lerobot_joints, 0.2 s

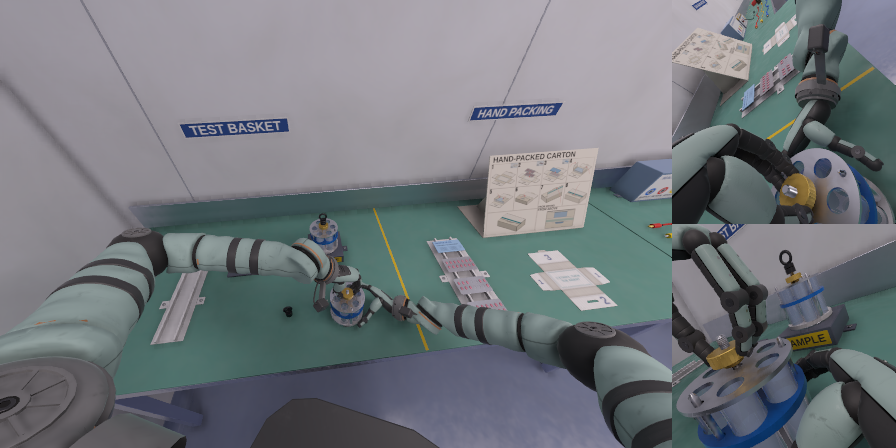R joints 61 29 -101 70 -133 -33 -70, 416 62 35, -46 82 -34, 87 49 0, 81, tips 13 -17 99, 17 95 99, 3 99 99. L joints 57 53 -72 118 61 -59 52, 413 78 104, -1 0 -100, -66 75 0, 22, tips 12 -21 104, 20 -57 106, 4 -55 105. Torso joints 306. Base. Camera 111 22 640, 70 19 -69, 25 -97 -2
{"right_j1.pos": 60.6, "right_j2.pos": 28.6, "right_j3.pos": -100.6, "right_j4.pos": 70.5, "right_j5.pos": -132.9, "right_j6.pos": -33.0, "right_j7.pos": -69.7, "right_grip.pos": 100, "right_thumb_x.pos": 12.6, "right_thumb_y.pos": -17.2, "right_thumb_z.pos": 98.9, "right_index_x.pos": 17.4, "right_index_y.pos": 95.2, "right_index_z.pos": 99.1, "right_middle_x.pos": 3.3, "right_middle_y.pos": 98.8, "right_middle_z.pos": 98.8, "left_j1.pos": 56.9, "left_j2.pos": 53.3, "left_j3.pos": -72.1, "left_j4.pos": 118.0, "left_j5.pos": 60.6, "left_j6.pos": -58.7, "left_j7.pos": 52.3, "left_grip.pos": 28, "left_thumb_x.pos": 12.3, "left_thumb_y.pos": -21.1, "left_thumb_z.pos": 104.2, "left_index_x.pos": 19.7, "left_index_y.pos": -56.5, "left_index_z.pos": 105.5, "left_middle_x.pos": 4.4, "left_middle_y.pos": -55.4, "left_middle_z.pos": 105.5, "t1.pos": 305.6, "forward.pos": 0.0, "left.pos": 0.0, "turn_left.pos": 0.0}

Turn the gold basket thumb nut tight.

{"right_j1.pos": 60.0, "right_j2.pos": 27.5, "right_j3.pos": -100.2, "right_j4.pos": 70.1, "right_j5.pos": -132.8, "right_j6.pos": -32.1, "right_j7.pos": -70.8, "right_grip.pos": 100, "right_thumb_x.pos": 13.6, "right_thumb_y.pos": -7.1, "right_thumb_z.pos": 102.9, "right_index_x.pos": 17.4, "right_index_y.pos": 89.2, "right_index_z.pos": 102.1, "right_middle_x.pos": 3.3, "right_middle_y.pos": 94.8, "right_middle_z.pos": 100.8, "left_j1.pos": 57.1, "left_j2.pos": 53.4, "left_j3.pos": -72.1, "left_j4.pos": 118.3, "left_j5.pos": 60.8, "left_j6.pos": -58.9, "left_j7.pos": 52.4, "left_grip.pos": 9, "left_thumb_x.pos": 16.4, "left_thumb_y.pos": -49.2, "left_thumb_z.pos": 93.1, "left_index_x.pos": 17.4, "left_index_y.pos": -38.5, "left_index_z.pos": 98.8, "left_middle_x.pos": 4.5, "left_middle_y.pos": -44.2, "left_middle_z.pos": 100.6, "t1.pos": 305.8, "forward.pos": 0.1, "left.pos": 0.2, "turn_left.pos": 0.0}
